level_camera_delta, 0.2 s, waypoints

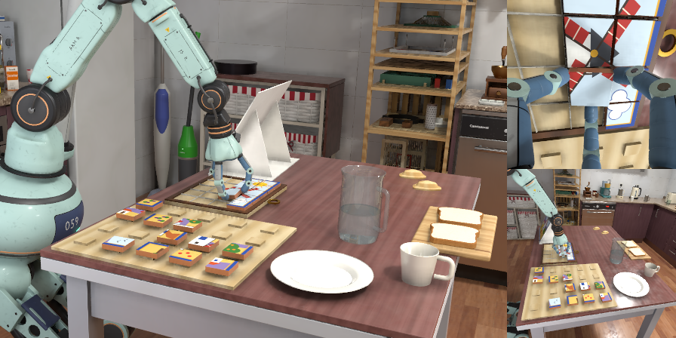R -42 490 1600, 19 98 5, 62 -8 -78, 52, tips 0 -36 146, 30 17 147, -28 16 146. Base. Camera 527, 1 26 97, 100 -4 0

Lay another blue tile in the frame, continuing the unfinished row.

R499501500500500500486t500504500i496498499m502499499
